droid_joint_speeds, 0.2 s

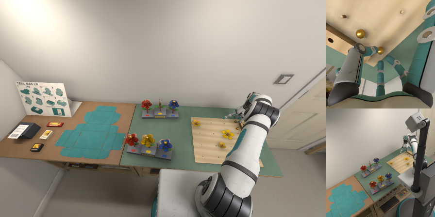R joints 34 73 50 0 58 -19, 653 -395 51, 0 0 -100, 97 -25 0, 31, tips 0 -24 147, 113 -37 129, 14 19 147, -14 19 147, -111 -36 131. Torso joints 802. Base. Camera 21 189 895, 64 4 -76, 7 -100 0

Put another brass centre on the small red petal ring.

[0.00, 0.07, -0.02, 0.00, -0.05, 0.00, 0.81, 0.000, 0.000, 0.000, 0.000, 0.000, 0.000, 0.000, 0.000, 0.000, 0.000, 0.000, 0.000, 0.000, 0.000, 0.000, 0.000, 0.000, 0.000, 0.00]
